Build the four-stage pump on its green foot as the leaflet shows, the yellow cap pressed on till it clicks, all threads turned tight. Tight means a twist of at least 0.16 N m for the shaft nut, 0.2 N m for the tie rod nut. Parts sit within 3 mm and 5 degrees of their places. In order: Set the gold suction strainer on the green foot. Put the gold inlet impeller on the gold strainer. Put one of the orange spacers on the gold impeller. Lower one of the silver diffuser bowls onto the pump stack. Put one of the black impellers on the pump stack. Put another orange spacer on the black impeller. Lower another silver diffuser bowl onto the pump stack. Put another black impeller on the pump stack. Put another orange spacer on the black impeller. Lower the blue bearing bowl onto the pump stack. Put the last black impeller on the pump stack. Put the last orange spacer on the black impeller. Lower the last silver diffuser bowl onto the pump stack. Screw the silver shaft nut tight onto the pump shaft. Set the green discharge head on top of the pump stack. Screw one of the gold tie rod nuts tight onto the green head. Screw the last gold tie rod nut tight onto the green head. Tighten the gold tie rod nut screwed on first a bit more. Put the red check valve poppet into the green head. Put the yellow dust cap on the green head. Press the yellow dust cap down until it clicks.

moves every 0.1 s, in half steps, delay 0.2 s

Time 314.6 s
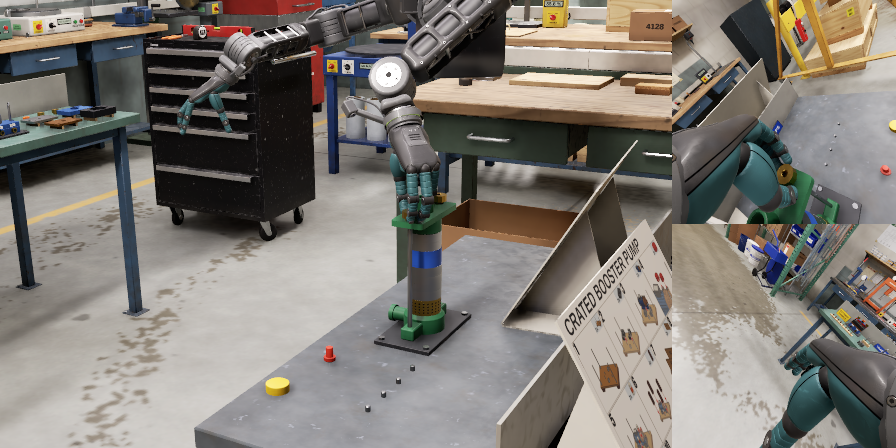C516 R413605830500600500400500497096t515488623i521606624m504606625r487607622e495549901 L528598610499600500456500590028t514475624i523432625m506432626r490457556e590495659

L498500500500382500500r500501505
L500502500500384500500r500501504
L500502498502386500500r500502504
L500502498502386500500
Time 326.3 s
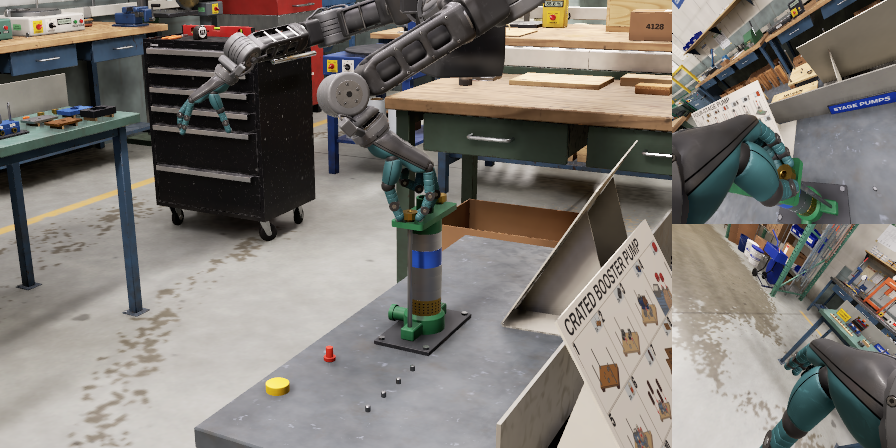C516 R413605829500600500400500497096t515488623i521606624m504606625r487607622e495549901 L528598610500600500400500496016t518469624i524438625m506437625r489457556e574512649

hold
Lt493473489
L503504505502506500500
L503504505502528500500
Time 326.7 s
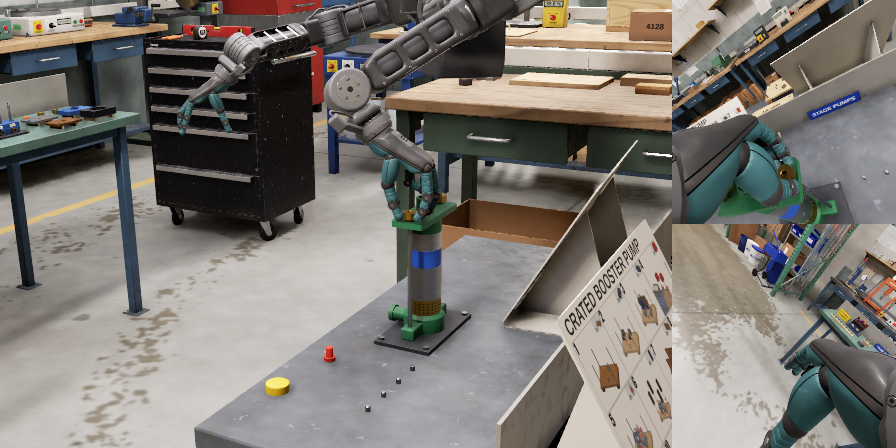C516 R413605829500600500400500497096t515488623i521606624m504606625r487607622e495549901 L528598610500600499403500524016t518469624i524438625m506437625r489457556e577510650

L503504505500554500500
L503504507500570500500t492473488
L503504507500568500500e535466520
L503504505500546500500
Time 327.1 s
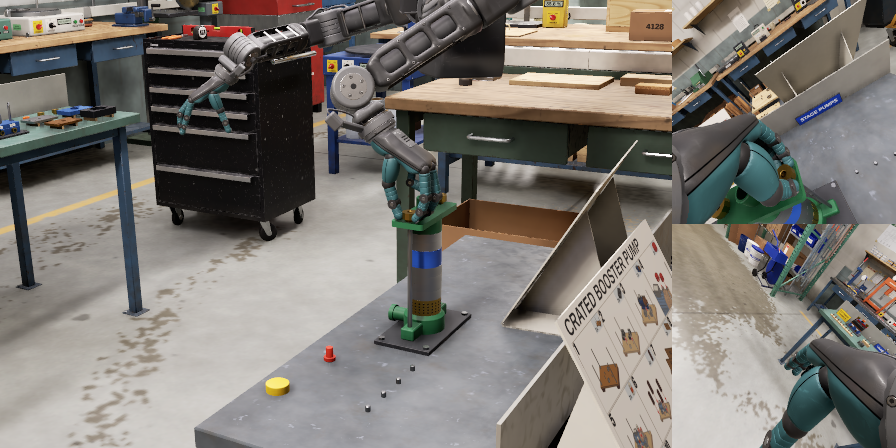C516 R413605829500600500400500497096t515488623i521606624m504606625r487607622e495549901 L528598610500600499408500540016t518469624i524439625m506437625r489457556e579507651

hold
Lt497473490i498513496
hold
L502504502502506500500
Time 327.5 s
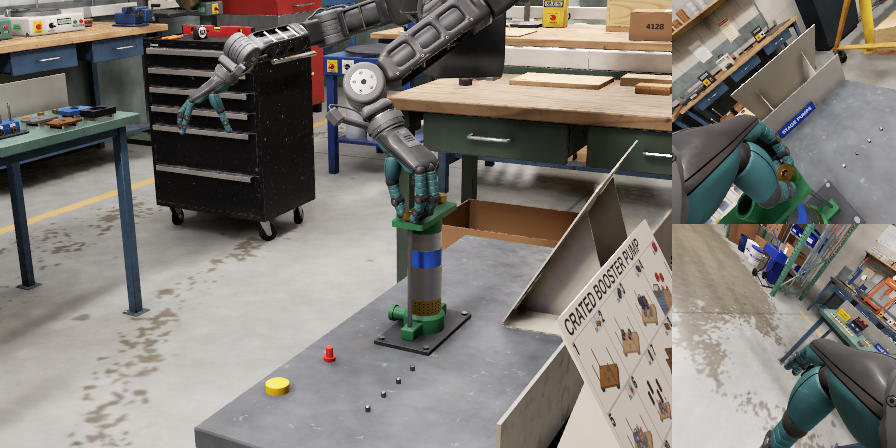C516 R413605829500600500400500497096t515488623i521606624m504606625r487607622e495549901 L528598610500600499426501567017t513469624i524438625m506438625r489457556e583503654

L502504502502530500500
L502504500502554502500
L502504502500570502500
L498504502500568502500t505474490i497513495m500509496e533470526
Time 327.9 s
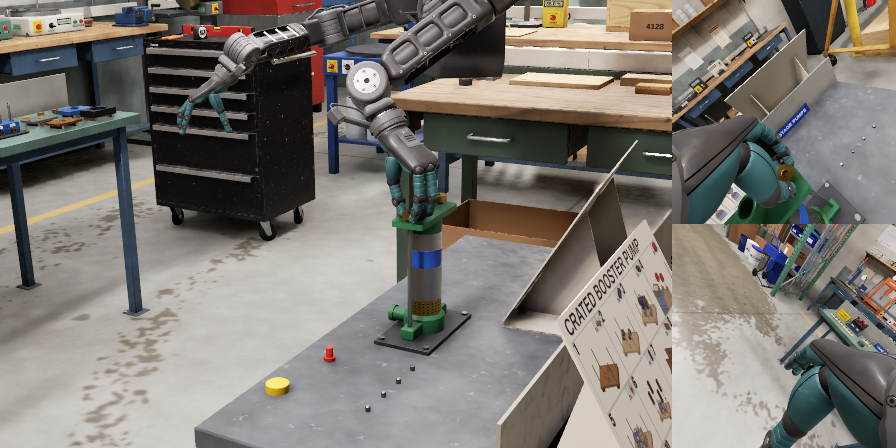C516 R413605829500600500400500497096t515488623i521606624m504606625r487607622e495549901 L529598610500600500435500576016t511469624i525438625m506439625r489457556e584502654

L491502502502546502500t514479492i497515495m499509496
L489502506502520502500t514487496
hold
Lt511491497i498513495m499510495
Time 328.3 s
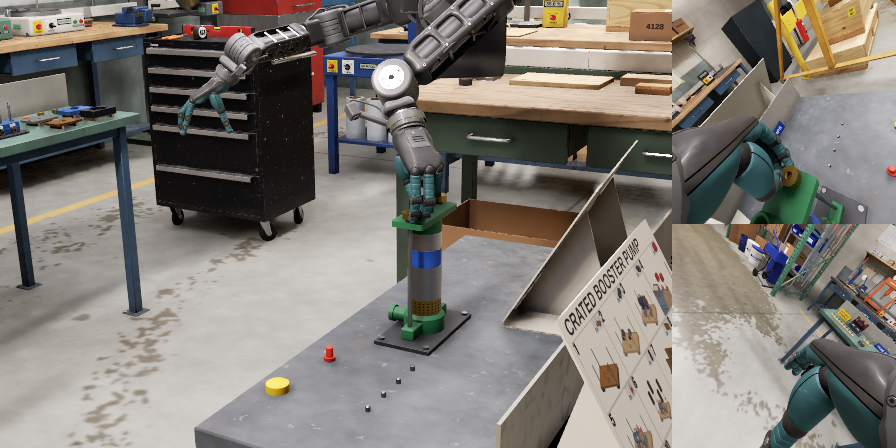C516 R413605829500600500400500497096t515488623i521606624m504606625r487607622e495549901 L530598609501600499466501594000t506450617i524442624m506444623r489457556e590496659

Lt511491497
L488502510t510499501i498508498m500506497r501501502
L486500509502500502500t507514505i499496500m501496500r501501505
L486500509502498502500t505525506i501489500m501489500r501503507
L485502511501496504500t506528506i500488500m500489500r500502507
L485504511503492505500t507532507m500492501r500501505
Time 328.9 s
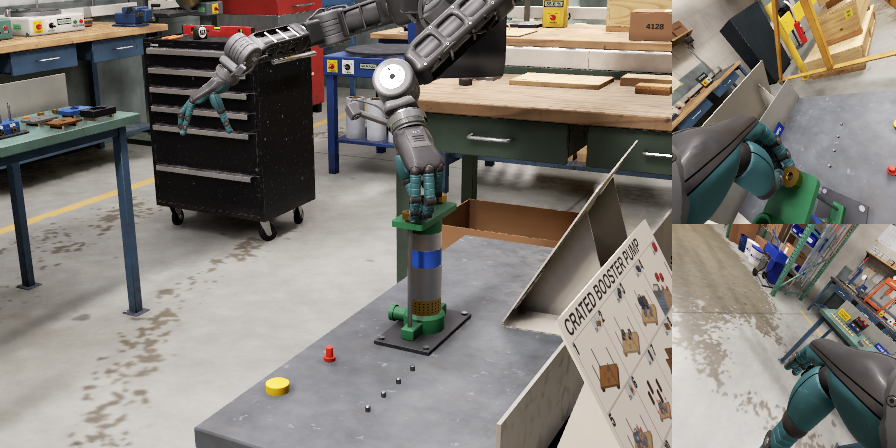C516 R413605829500600500400500497096t515488623i521606624m504606625r487607622e495549901 L530598609501600499467501594000t506450618i523441625m506440625r490458558e590496659

L484508515503482503500t510532507
L489514512502450502500t514529505
L495508503500418502500t510509501e460546467
L500500498500400502500t502494500e456552466
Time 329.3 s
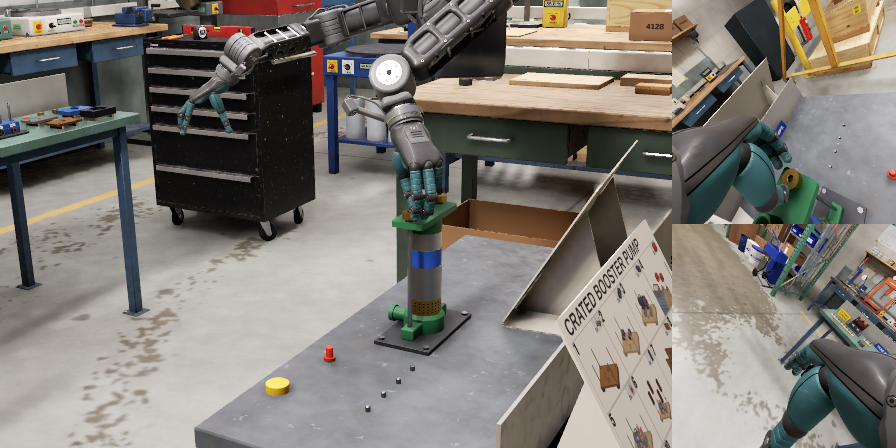C516 R413605829500600500400500497096t515488623i521606624m504606625r487607622e495549901 L529597610500600500461500592033t509477624i524429625m506430625r490460566e589496658

L500500500500396500500t498489500
L500500502500396498500t497491500
L498500502500404498500
L500500500500438500500
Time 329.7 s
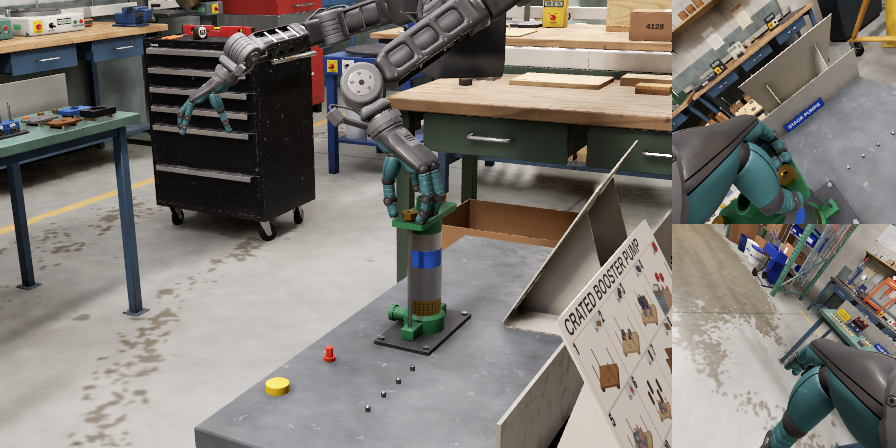C516 R413605829500600500400500497096t515488623i521606624m504606625r487607622e495549901 L529598610499600500414500550037t517481625i524429625m506429625r490460566e581506652

L500500500500474500500
hold
L500500500
Lt500495500i500504500m500505500
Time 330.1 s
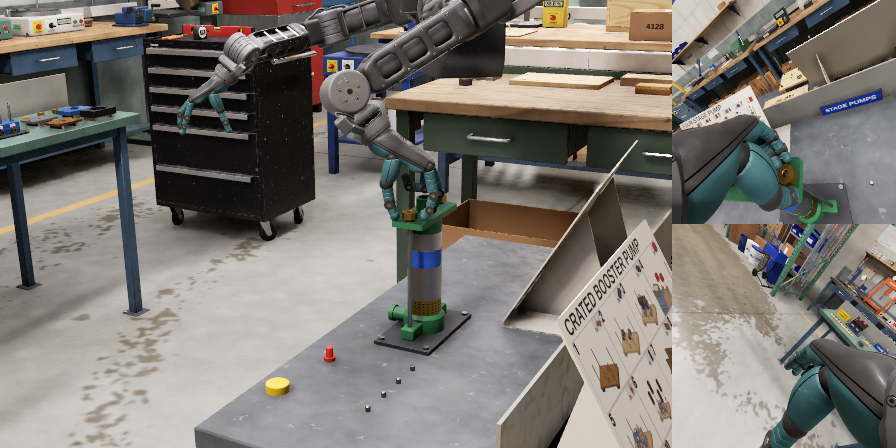C516 R413605829500600500400500497096t515488623i521606624m504606625r487607622e495549901 L529598610500600500400500506033t515477625i524429625m506429625r490460566e575511649

hold
Lt500495500i500504500m500505500
Lt500495500i500504500m500505500
Lt499500500i500504500m500505500
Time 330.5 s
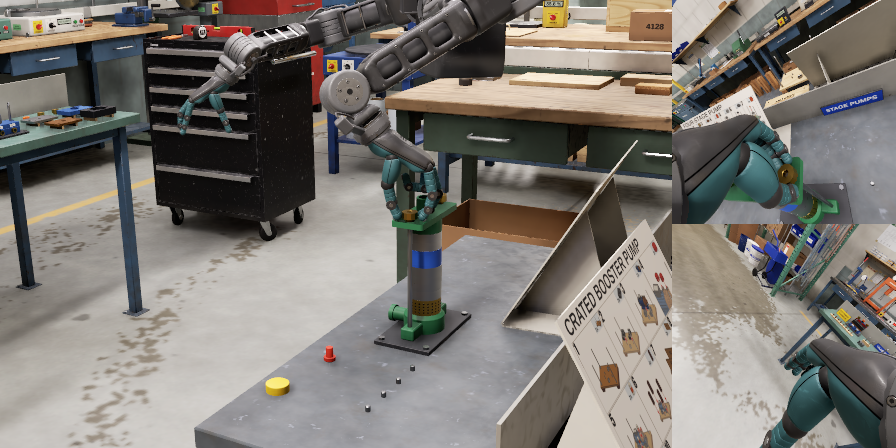C516 R413605830500600500400500497096t515488623i521606624m504606625r487607622e495549901 L529598610500600500400500506025t515473625i524433625m506434625r490460566e575511649

Li500504500m500506499
Lt501490497i500503499m500504498
Lt503471490i498510497m499510495r500500498
Lt505457480i497517493m499517491r500500497
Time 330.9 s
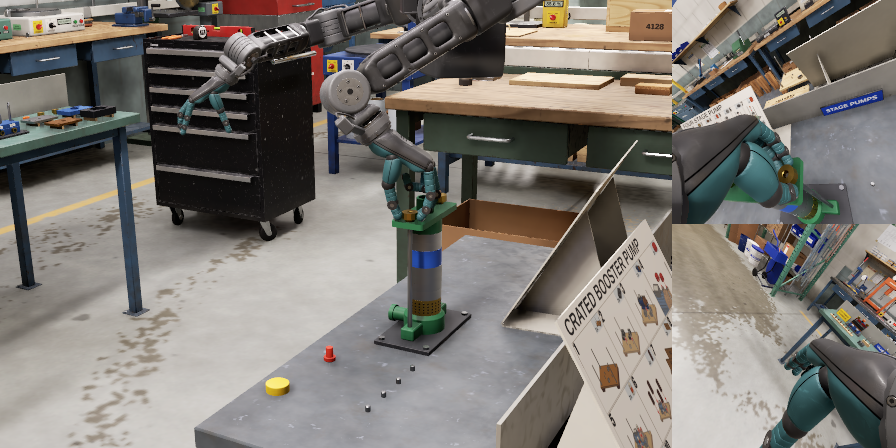C516 R413605829500600500400500497096t515488623i521606624m504606625r487607622e495549901 L529598610500600500400500506021t515473625i524436625m506438626r490460566e575511649

Lt506456477i497520492m499520489
L502500500500506500500i497522491m499522489r500500497
L502500500500532500500r500500497
L502502498500560500500e527482510
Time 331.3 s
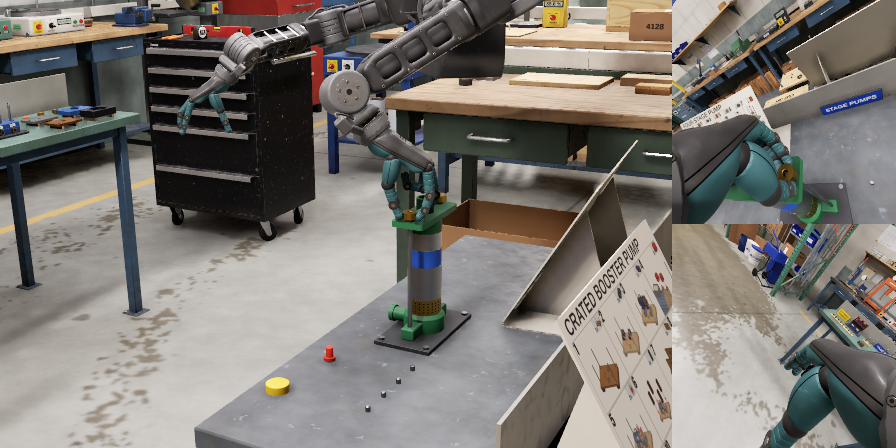C516 R413605830500600500400500497096t515488623i521606624m504606625r487607622e495549901 L528598610500600500400500506017t515469624i523437625m507438625r490460563e575511649

L502502500500576500500r500500497
L502502500500580500500
L502502498500582500500t500458477m501518490r500499497
L500504498500576500500
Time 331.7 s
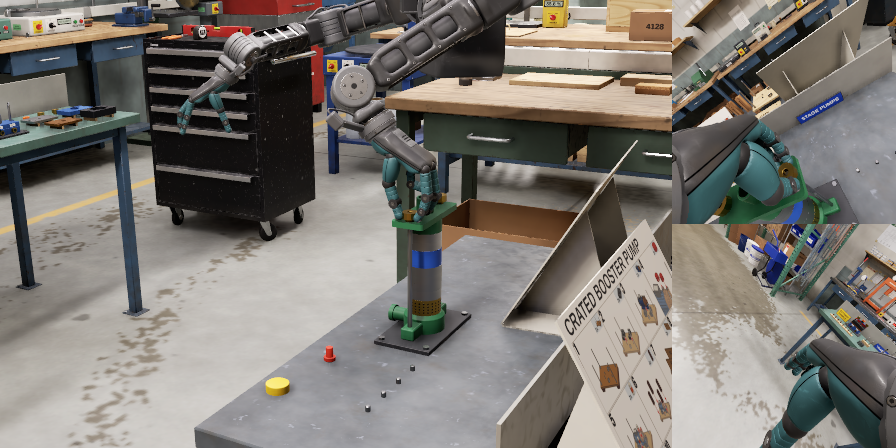C516 R413605830500600500400500497096t515488623i521606624m504606625r487607622e495549901 L529598611500600500411500546014t521468624i523436625m504441624r490460559e579508651

L497504495500550502500t492458477i497523490m499514492
L491502494500522502500t486458477i497522491m497509495r500499499
hold
Lt484459477i500524490r499499499
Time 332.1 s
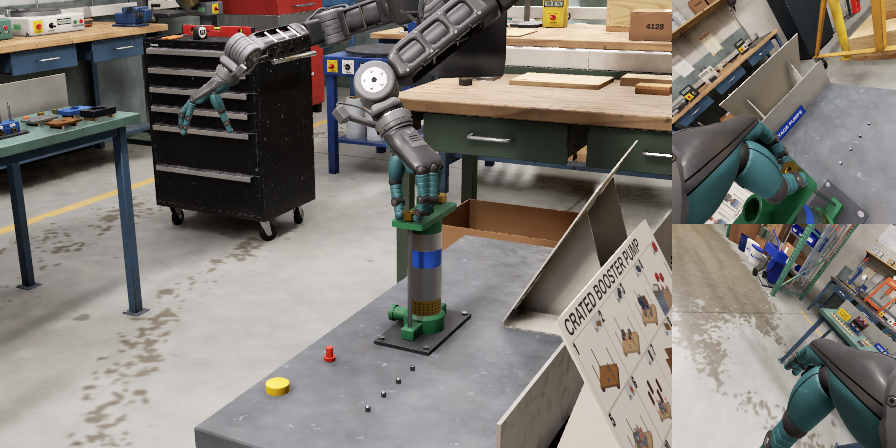C516 R413605830500600500400500497096t515488623i521606624m504606625r487607622e495549901 L530598611500600500437500577011t531468623i522437625m508447622r490459557e585500655

Lt490465483i500519493m500506496
Lt495489497i498506498m500503499r501500500
L495500495t501502500i494498500m501500500r501501501
Lt500504500i496497500m501498500
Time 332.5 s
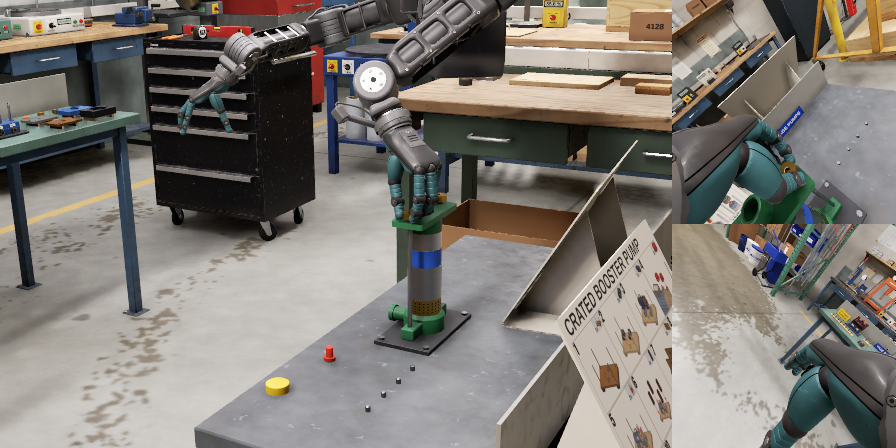C516 R413605830500600500400500497096t515488623i521606624m504606625r487607622e495549901 L529598611500600499438501579010t530466623i526436625m505445623r489457556e585500655

Lt500505500i498496500m501496500
L493498496t492512501i499487501m500483501r500501504
L493494496t489514502i501485501m501479502r500501505
L500480500t487508501i502490500m500483501r500501506
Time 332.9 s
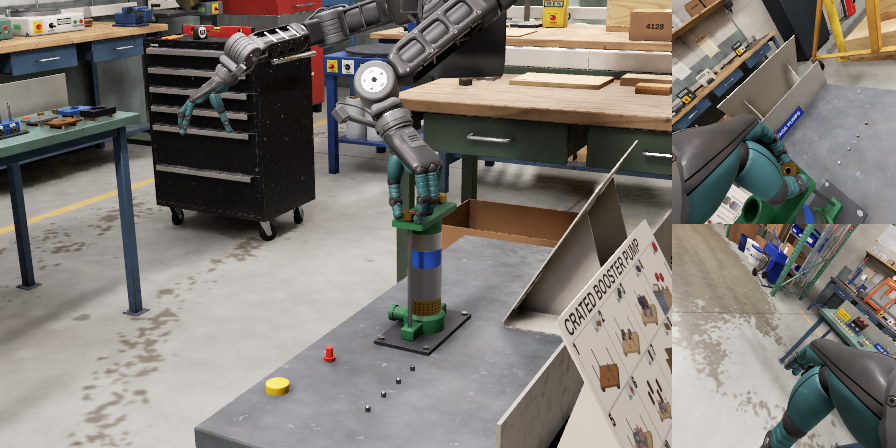C516 R413605830500600500400500497096t515488623i521606624m504606625r487607622e495549901 L530598611500600500439500579018t531471623i522433625m506442623r491459557e586500656

L509466506500496500500t491501500i502502500m500496501r499500505e520488512
L512458509500490500500t495498500i501507500m500502500e522490513
L510462512500482500500m500504500r500500502
L513470515500474500500t499499500m500502500
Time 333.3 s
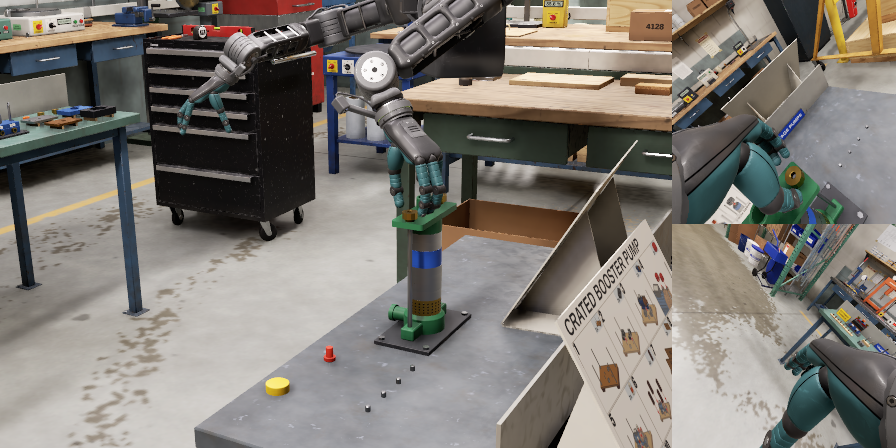C516 R413605830500600500400500497096t515488623i521606624m504606625r487607622e495549901 L530593611500600499437500578042t517480624i523423625m506424625r490460564e587498657

L518480520500466500500r500500501
L520490521500462500500
L518494520502462500500
L518498520502462500500
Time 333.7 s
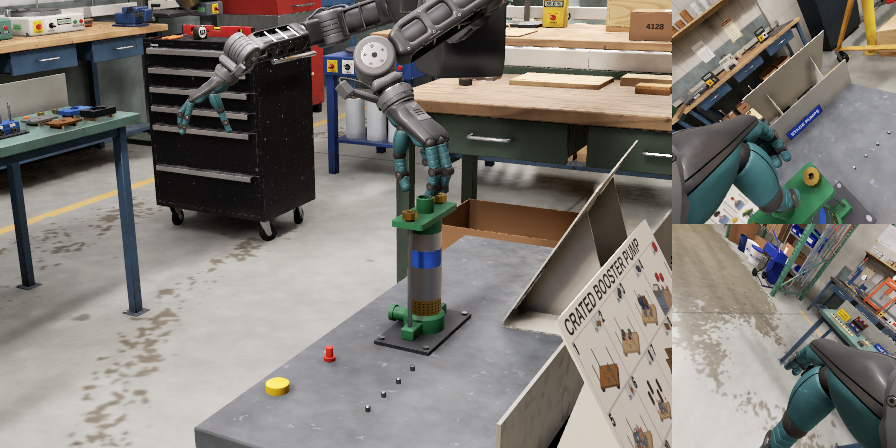C516 R413605830500600500400500497096t515488623i521606624m504606625r487607622e495549901 L533588615500600499423500564037t515479624i523427625m506427625r490460566e589497658

L516500520500462500500
L516502522500462498500
L514502521500462498500e499514494
L514502519500462500500e501512496
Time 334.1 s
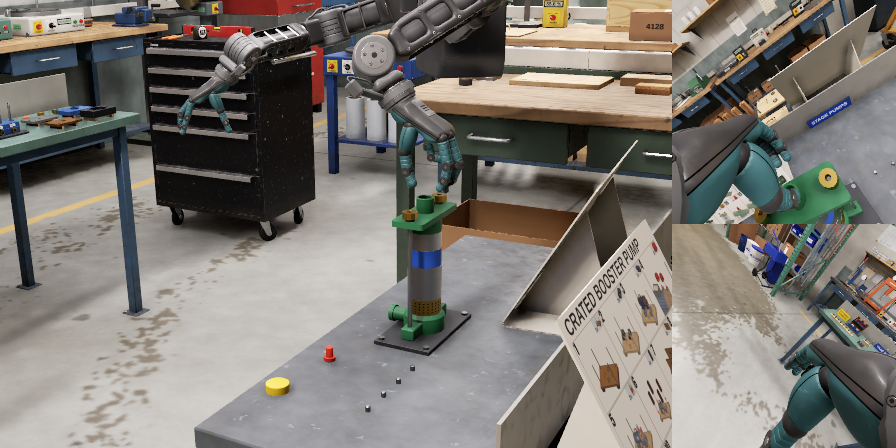C516 R413605830500600500400500497096t515488623i521606624m504606625r487607622e495549901 L537587619499600499409500541037t515479624i523427625m506427625r490460566e589497658

L514504519500462500500
L516504520502462500500
L514502521502462500500
L512502521500462500500
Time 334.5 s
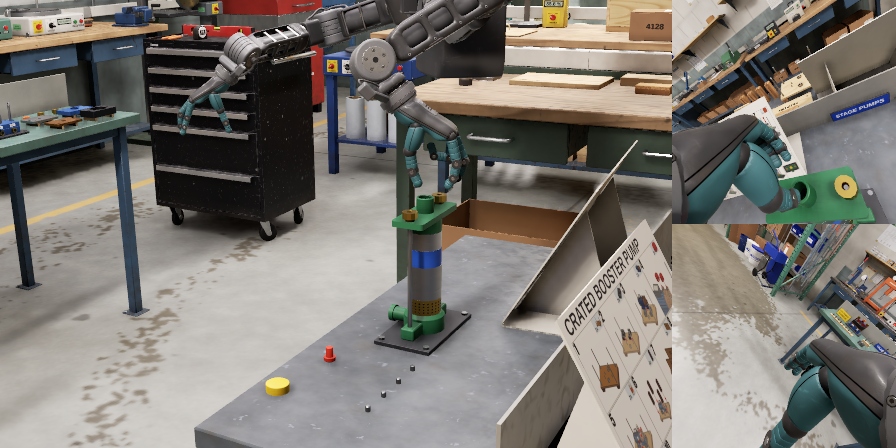C516 R413605829500600500400500497096t515488623i521606624m504606625r487607622e495549901 L540588623500600499401500515037t515479624i523427625m506427625r490460566e589499657

L512504521500462500500
L511504525500462500500
L511502527500462500500
L506500530500462500500e508506502
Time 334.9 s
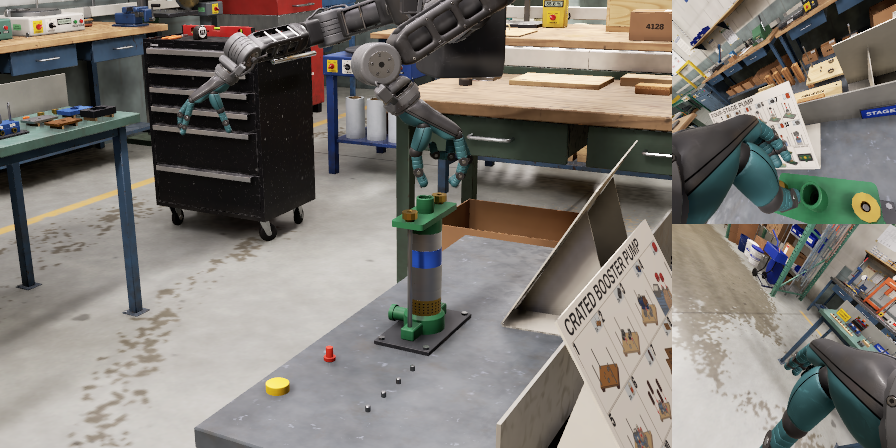C516 R413605830500600500400500497096t515488623i521606624m504606625r487607622e495549901 L542589627500600500401500488037t515479624i523427625m506427625r490460566e589500657

L501502531502464500500e508508500
L498510528502470500500
L498518520500478500500
L498528510500488500500
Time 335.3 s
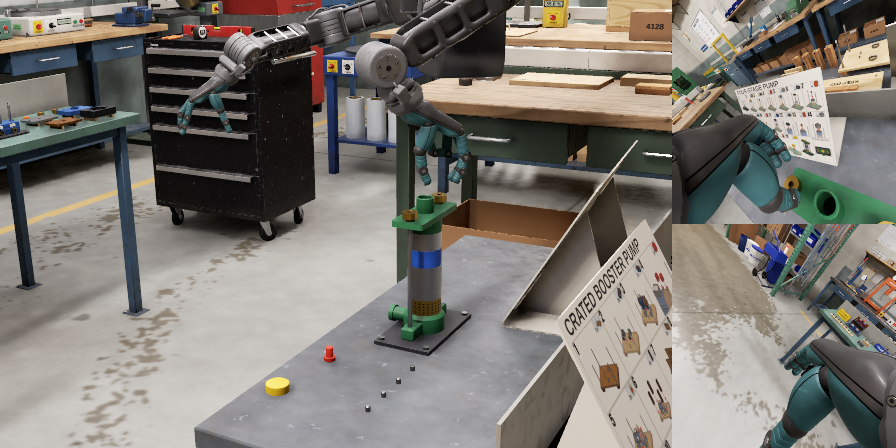C516 R413605830500600500400500497096t515488623i521606624m504606625r487607622e495549901 L544589633500600500407500463037t515479624i523427625m506427625r490460566e591500657

L501532504
L500534502
L500532500500500500500
L500520500
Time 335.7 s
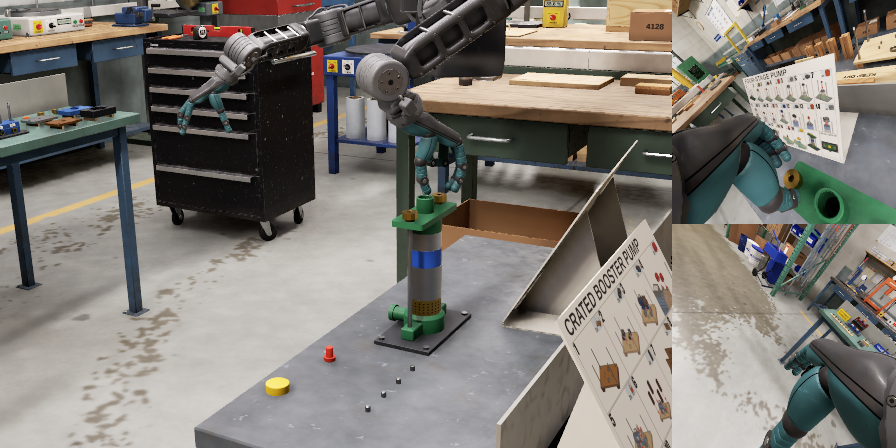C516 R413605830500600500400500497096t515488623i521606624m504606625r487607622e495549901 L543594635500600500410500456037t515479624i523427625m506427625r490460566e589501656

L500508500
hold
L500500500
hold
L500500500500498500500t500491498i500505499m500504499r500500499
Lt501478495i499511498m500510497r500500497
L498500498500496500500t503467488i498517495m499516494
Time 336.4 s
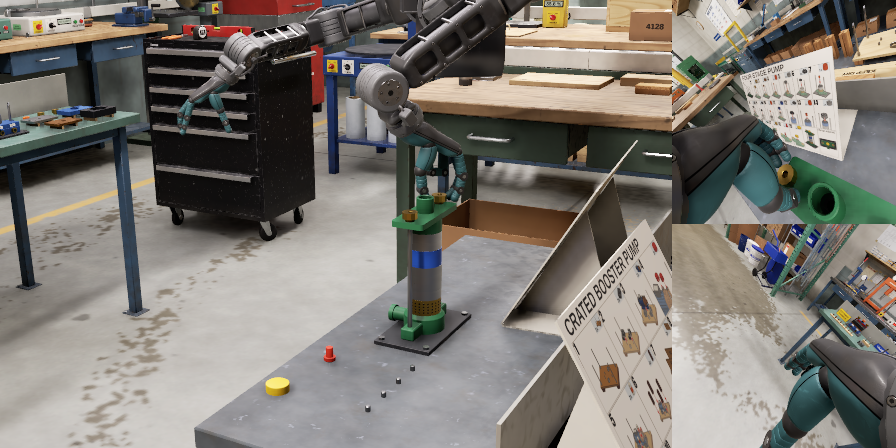C516 R413605829500600500400500497096t515488623i521606624m504606625r487607622e495549901 L543598635500600500410500456037t515479624i523427625m506427625r490460566e588503655

L500500500500494500500t503474491i499513497m499512496r500500497
L504500501500490500500t499510502i501494501m500493503r500500503
L504498501500484500500t499512503i501493502m501492504
L504500501500458500500t499512502i501492502m501491504r500500503
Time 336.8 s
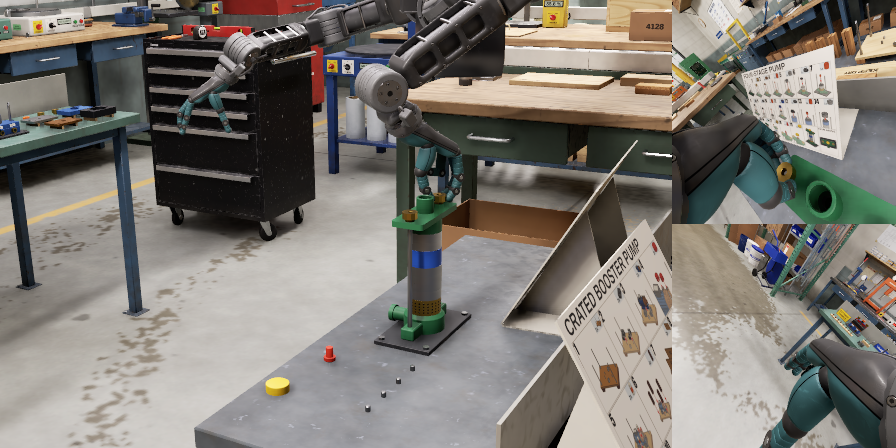C516 R413605829500600500400500497096t515488623i521606624m504606625r487607622e495549901 L543598635500600500411499454018t516468622i523435624m505436622r490459563e587503655

L500500500500430500500t500505501i500498501m501498501e510508502
L500500498500414500500t501500500i500501500m500501499
L500500500502418500500t501498500
L502500500502446500500t501497499
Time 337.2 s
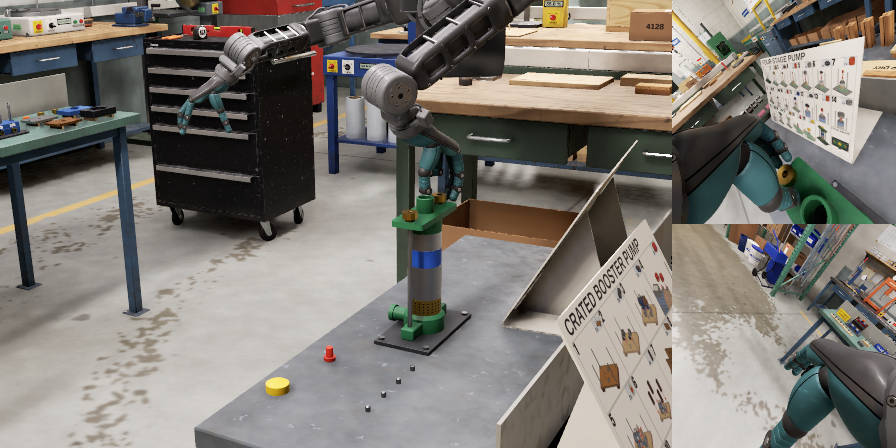C516 R413605830500600500400500497096t515488623i521606624m504606625r487607622e495549901 L543598635500600499428499431037t514480625i524428626m506428627r490460566e589503655

hold
hold
hold
Lt500496500i500507499m500505500
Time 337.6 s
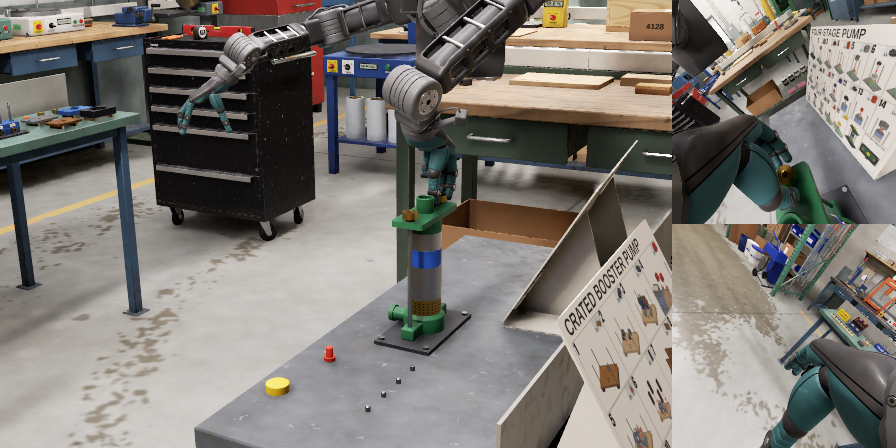C516 R413605830500600500400500497096t515488623i521606624m504606625r487607622e495549901 L543598635500600500460500408032t515477624i524429626m506430625r490460566e591503656

hold
L498500500i500506500m500505500
Lt500497500i500504500m500505500
Lt500497500i500504500m500505500
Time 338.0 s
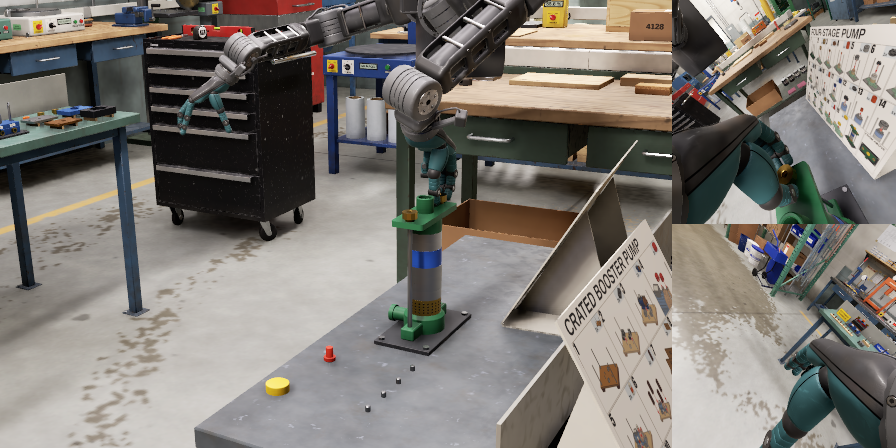C516 R413605830500600500400500497096t515488623i521606624m504606625r487607622e495549901 L543598635500600500460500408024t515473624i524435625m506434625r490460566e591503656

Lt499496500i499500500m500505500
L500500500t500495499i499503499m500502499
Lt501484495i498508497m500507496r500500497
Lt503475491i498514495m499512494
Lt503474490i498514495m499513494r500500497
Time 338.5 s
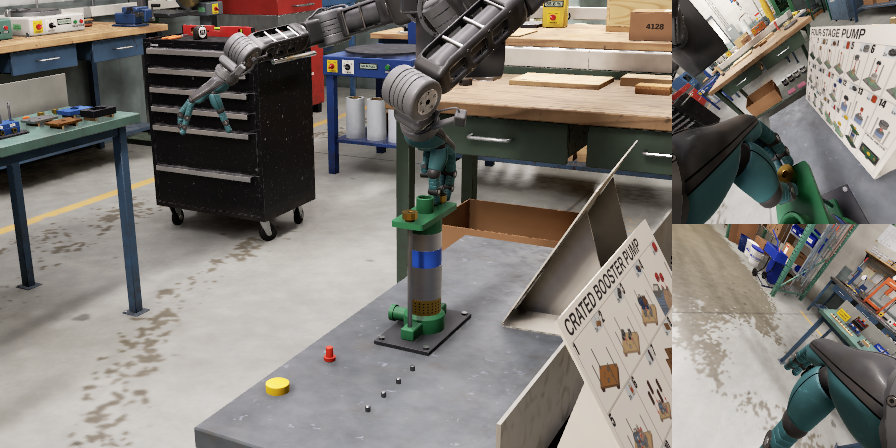C516 R413605830500600500400500497096t515488623i521606624m504606625r487607622e495549901 L543598635500600500460500408020t515472624i524437625m506437626r490460566e591503656

L500500500500504500500t503473490i498515495m499513494r500500497
L500500502500532500500e495508495
L500502502500560500500r500500497
L500502502500576500500r500499497
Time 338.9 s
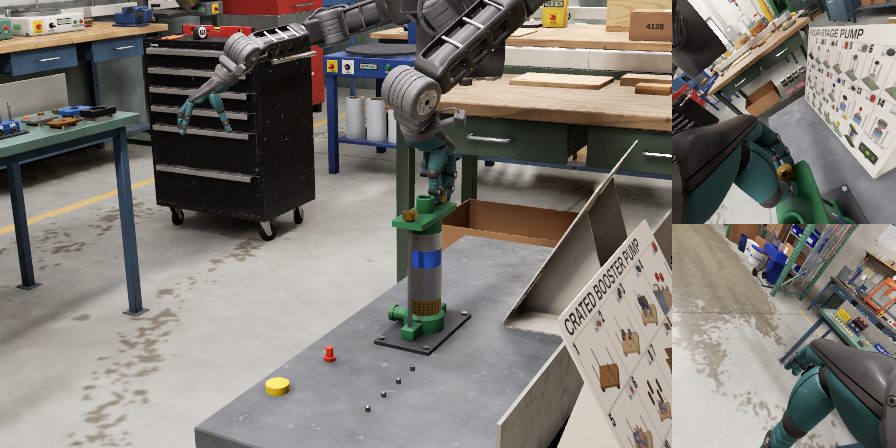C516 R413605829500600500400500497096t515488623i521606624m504606625r487607622e495549901 L543598635500600500457500410017t515470624i524438625m505438625r490459562e591503656

L500502500498580500500
L500504500498582500500t497474490m501510496r500499497
L500504498500576500500e496498499
L500504498500550500500t495474490m500509496r500499498
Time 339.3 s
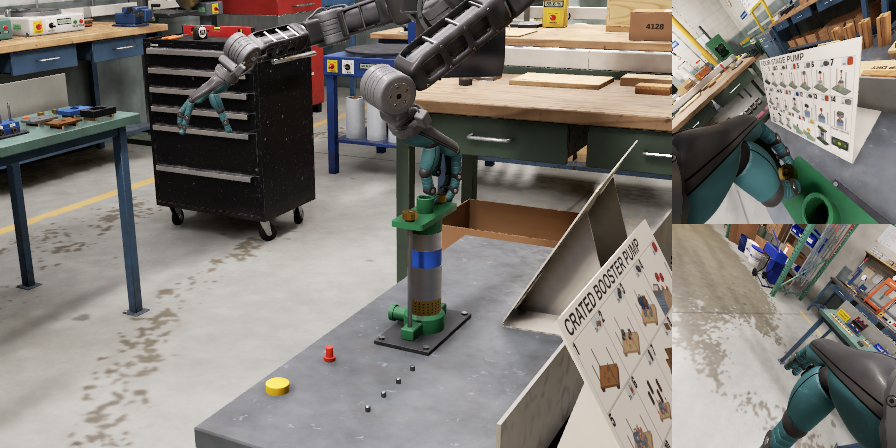C516 R413605830500600500400500497096t515488623i521606624m504606625r487607622e495549901 L543598636500600500417500444016t520470624i524437625m505441624r490459558e588503655

hold
hold
Lt494474490
L500504498500506500500
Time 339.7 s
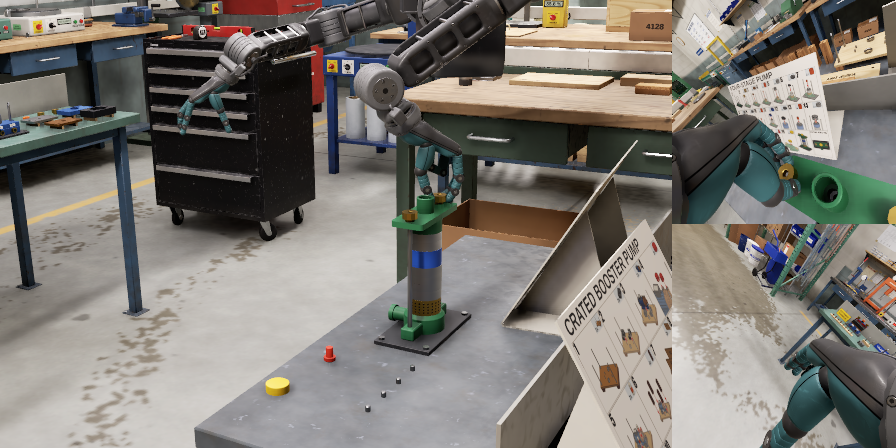C516 R413605829500600500400500497096t515488623i521606624m504606625r487607622e495549901 L543598636500600500405500469016t520470624i524437625m505440624r490457556e588503655

L500504498500528500500
L500504498500554500500t494474490r500499500
L500504498500568502500
L500504500500568502500t492475489m501510495
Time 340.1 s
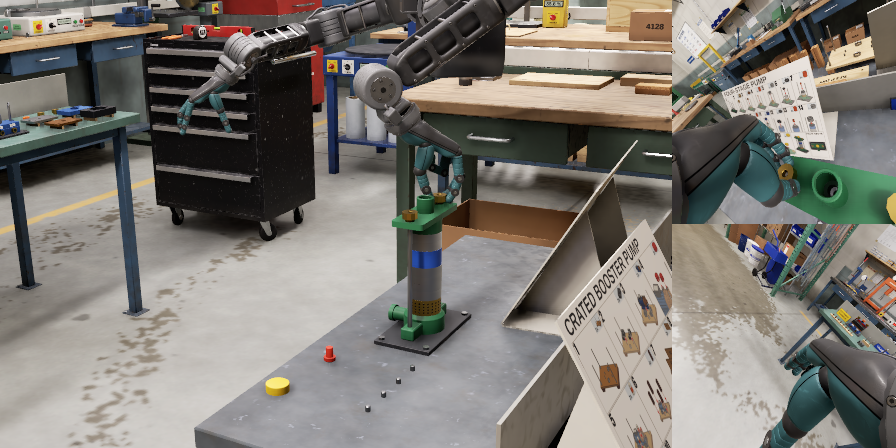C516 R413605829500600500400500497096t515488623i521606624m504606625r487607622e495549901 L543598635500600500402500481016t520470624i524438625m505440625r490457556e588502655

L500504500500544500500
L500504500500520500500
Lt491475490
hold
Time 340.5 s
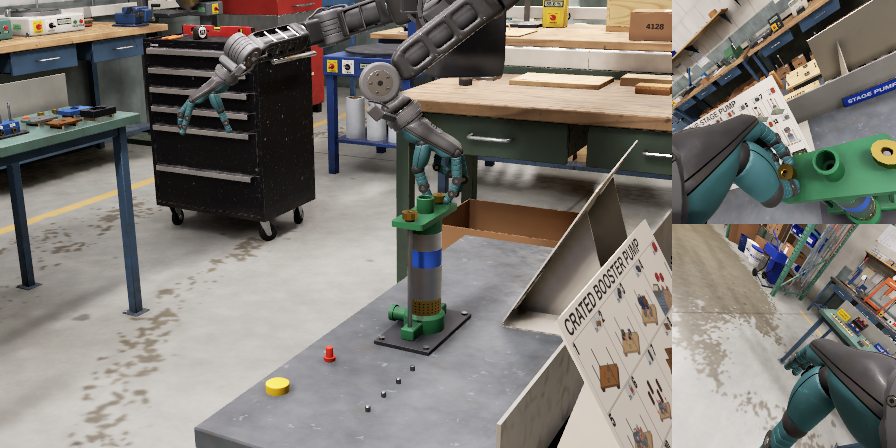C516 R413605829500600500400500497096t515488623i521606624m504606625r487607622e495549901 L543598635501600500402501518015t519469624i525438625m505440625r490457556e589499657

Lt495481494i498511497m501508497
L500500500500498502500t498493498i499504499m501503499
Lt500501500i500499500m500499500
L500500500500496500500t500503500i500497500m500497500
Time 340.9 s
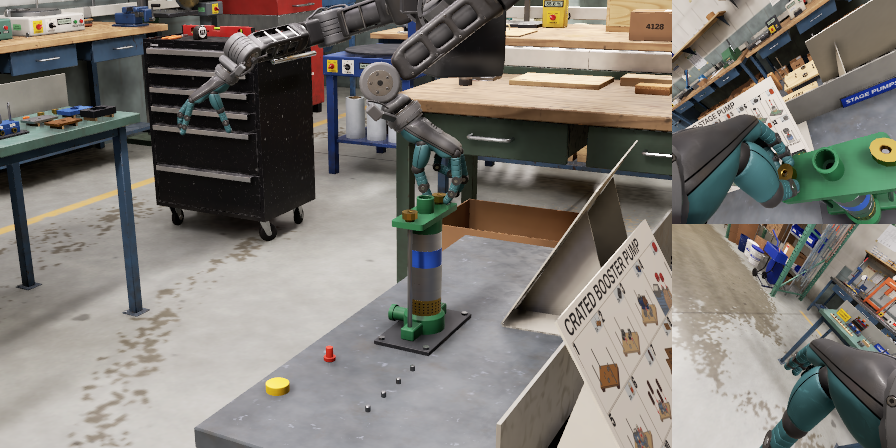C516 R413605829500600500400500497096t515488623i521606624m504606625r487607622e495549901 L543598635500600500402500519016t519470624i525438625m505439625r490457556e589498657

L500500500500494500500t500505500i500495500m499495500
L500500500500490500500t497506500i499493500m501492500r500502504e504508499
L500500500500482500500t496504500i499494500m501493500r500503506
L500500500500456500500i499497500m502496500r500503507
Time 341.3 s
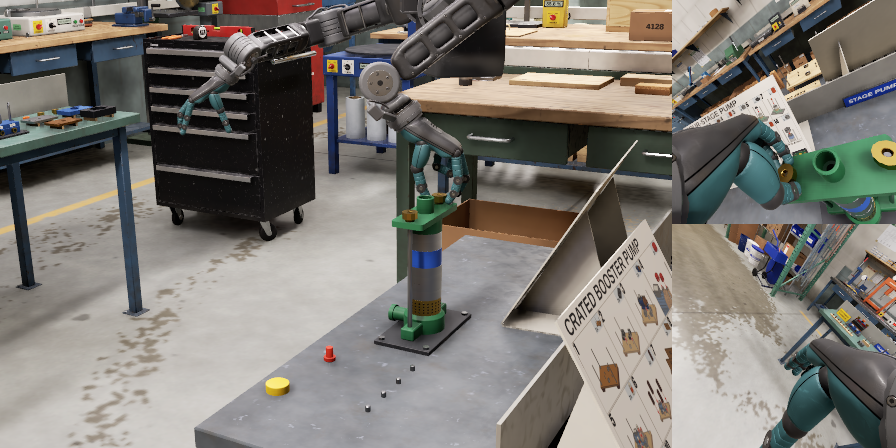C516 R413605829500600500400500497096t515488623i521606624m504606625r487607622e495549901 L543598635500600500401500516025t520474624i525434625m504435625r490457556e589499657

L500500498500426502500r500501505
L500500498500408502500r500500504
L500500500502404500500e501518494
L500500500502406500500
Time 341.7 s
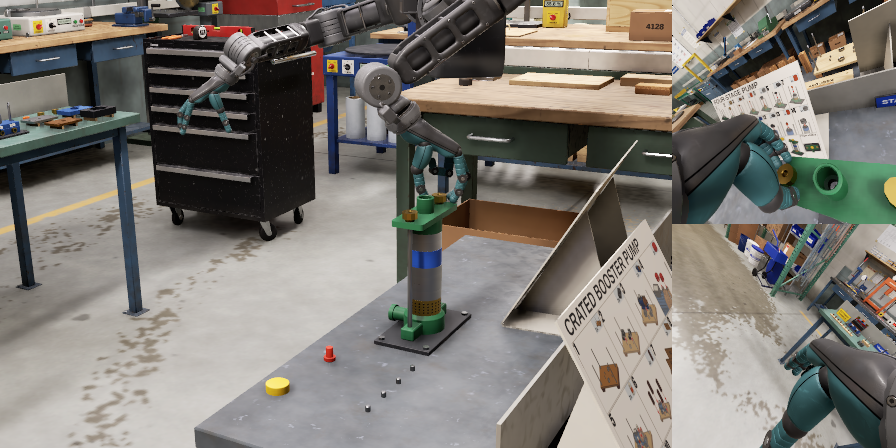C516 R413605830500600500400500497096t515488623i521606624m504606625r487607622e495549901 L543598635500600499401500487033t516477624i524429625m506429625r490460564e588501656

L500500500500406500500
L502500498500406500500e517504506
L500500500500412500500
L500500500502444500500
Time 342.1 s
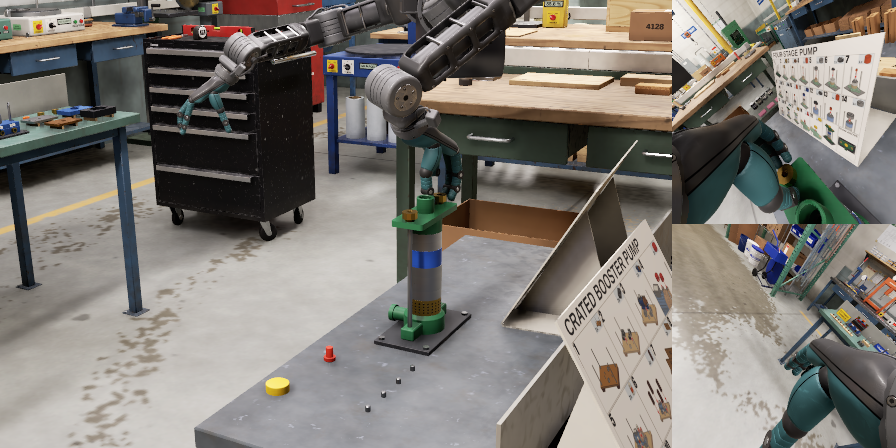C516 R413605830500600500400500497096t515488623i521606624m504606625r487607622e495549901 L543598635500600499437500422033t516477624i524429625m506429625r490460566e589504655

L500500500500478500500
hold
L500500500500500500500
hold
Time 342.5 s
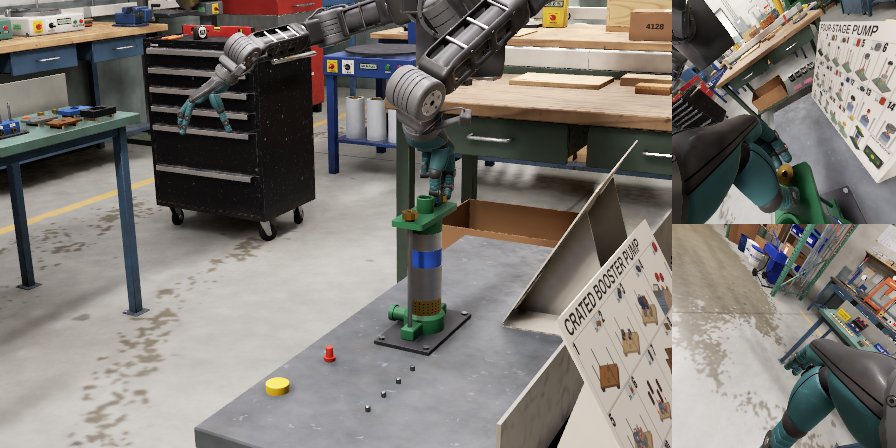C516 R413605830500600500400500497096t515488623i521606624m504606625r487607622e495549901 L543598635500600500466500406033t516477624i524429625m506429625r490460566e592504657

hold
Lt499496500i500505500m500504500
hold
Li500505500m500505500
Lt500497500i500506500m500505500
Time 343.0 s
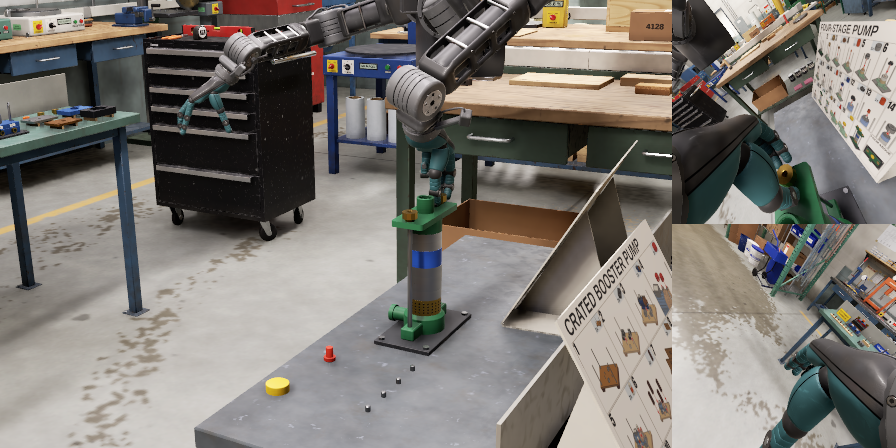C516 R413605830500600500400500497096t515488623i521606624m504606625r487607622e495549901 L543598635500600500466500406031t516476624i524430626m506430625r490460566e592504657

Lt500497500i500505500m500505500
Li500506500m500505500
Lt501494499i499505499m500503499
Lt502477492i498512495m499510495r500500498
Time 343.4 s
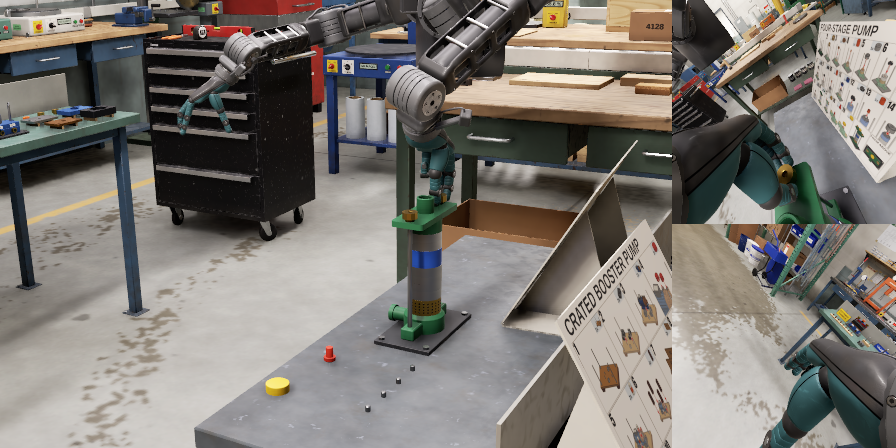C516 R413605830500600500400500497096t515488623i521606624m504606625r487607622e495549901 L543598635500600500466500406021t515472624i524437626m506436625r490460566e592504657

Lt505462482i496519491m499517490r500500497
Lt505458479i496522490m499519490
L500498500500506500500t506459479i496523490m499520490r500500497
L498500502500532500500r500500497
L498500502500560502500
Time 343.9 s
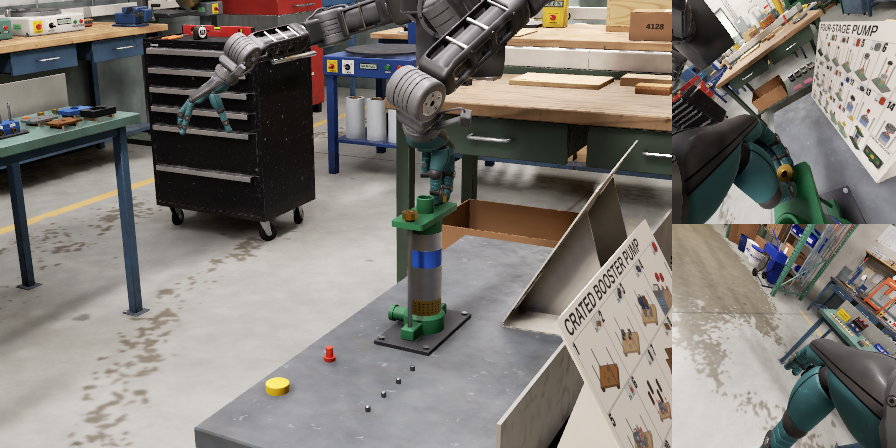C516 R413605829500600500400500497096t515488623i521606624m504606625r487607622e495549901 L543598635500600500466500406016t515470623i523439625m506438624r490460563e592504657

L493502503500576502500i502525489m505518491r500499497e485504493
L495502505500580500500
L498502502500582498500t499460479m502516492r500499497
L506502491498578500500t490459479m496513494
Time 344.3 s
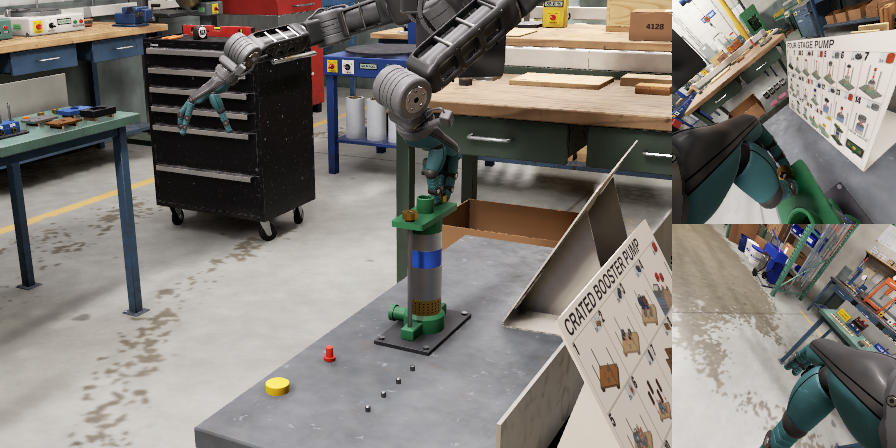C516 R413605829500600500400500497096t515488623i521606624m504606625r487607622e495549901 L543598635499600500437499423015t520469623i520437625m503441624r490459560e589504656

L505502489498552500500i494526489m497507496r500499498
Lt485460479m500504498
Lt482461479m500502499r500499499
L505502489
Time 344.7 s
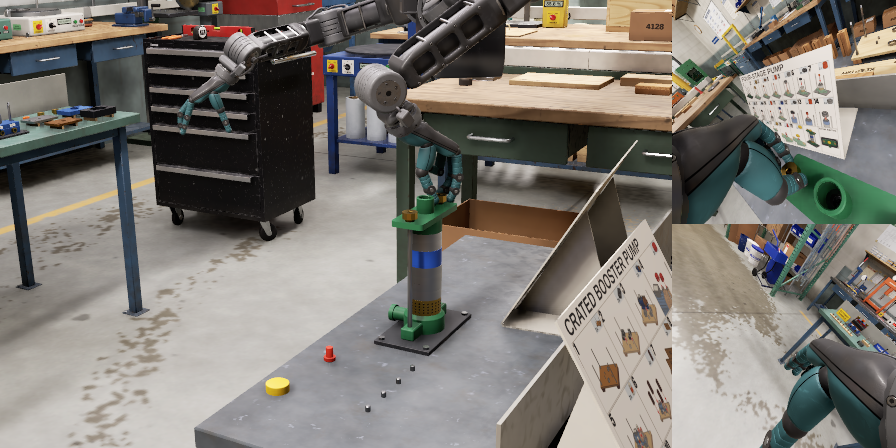C516 R413605830500600500400500497096t515488623i521606624m504606625r487607622e495549901 L543598637500600501409500460012t532468623i525433627m505449621r490458557e587503655

Lt488465483i496525491
L505502489496508501500t492485495i499511497m500501499
L506500491t500501500i500499500m500500499
L506500491t500504500i501497499m500498499
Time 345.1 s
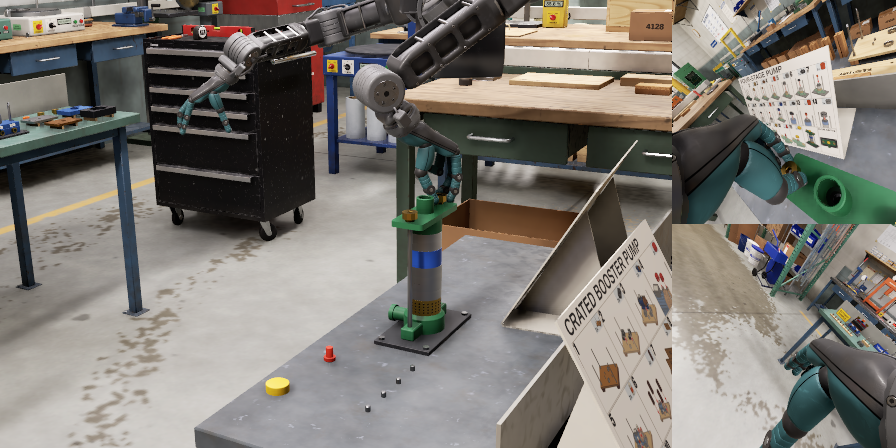C516 R413605830500600500400500497096t515488623i521606624m504606625r487607622e495549901 L543598637500600502408501460012t531467622i524432627m505448621r490457556e587503655

Lt500505500i501495500m500496500
L504498491t493513501i500490499m501483502r500502504
L506496491t490514502i500493499m501478504r500501505
L505482497500498500500t486508502m502478504r500501506e513500505
